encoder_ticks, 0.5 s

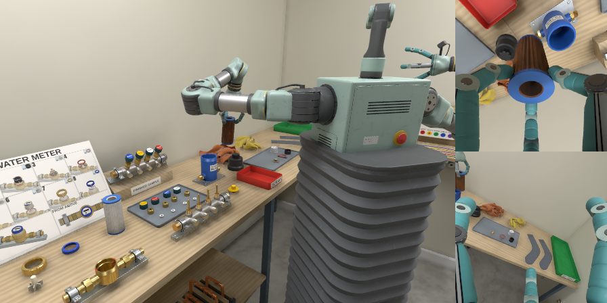R joints -3 62 75 119 -86 96 -127, 304 -420 543, 76 65 -7, 65 -76 -1, 142, tips 0 -82 147, 71 41 147, -71 41 147. L joints 86 57 -66 112 -147 130 131, 503 322 304, 28 7 -96, -58 81 -11, 51, tips 0 33 146, 30 -17 146, -29 -16 146. Torso joints 472. Base. Camera -705 642 575, 92 -24 -33, -25 -97 0
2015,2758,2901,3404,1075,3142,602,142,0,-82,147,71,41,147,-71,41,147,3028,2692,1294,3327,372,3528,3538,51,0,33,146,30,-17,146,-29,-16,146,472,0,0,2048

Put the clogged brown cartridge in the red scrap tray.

2014,2756,2901,3405,1074,3141,600,142,0,-82,147,71,41,147,-71,41,147,2978,2560,1286,3453,406,3540,3571,36,0,19,141,11,-7,138,-11,-6,139,473,0,0,2048
